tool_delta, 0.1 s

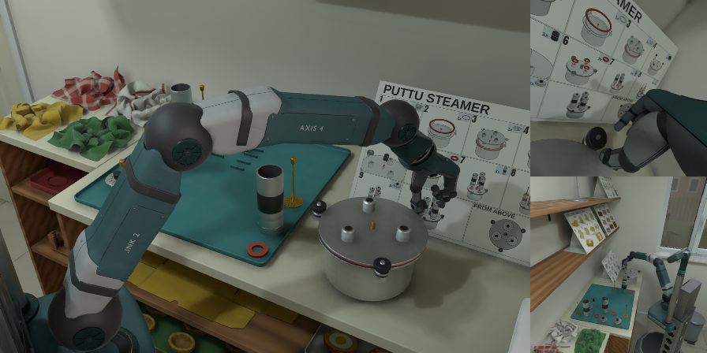R 306 643 858, 0 100 0, 94 0 34, 20, tips 15 22 124, 15 71 125, 6 43 74. Base. Camera 781, -1 56 83, 100 2 0

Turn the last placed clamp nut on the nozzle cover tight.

R508504501500500498499t500500500i501500500m500500500 B500500500
